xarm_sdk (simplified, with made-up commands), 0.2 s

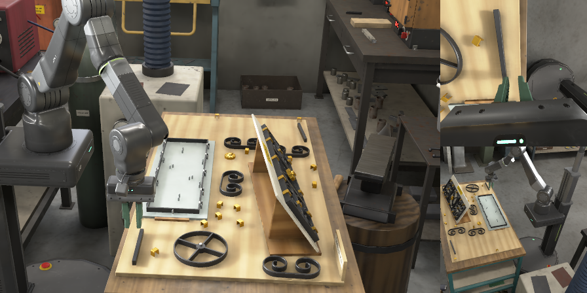R 402 -434 47, 0 0 -100, -100 -4 0, 18. Base. Camera 641 -1632 858, -2 90 -44, 100 4 3
arm.set_servo_cartesian([402.1, -433.9, 47.5, -180.0, -0.1, -87.9])
arm.set_gripper_position(137)
base.move(0.0, 0.0, 0.0)

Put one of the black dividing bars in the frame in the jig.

arm.set_servo_cartesian([404.2, -440.6, 52.1, -179.9, -0.1, -87.9])
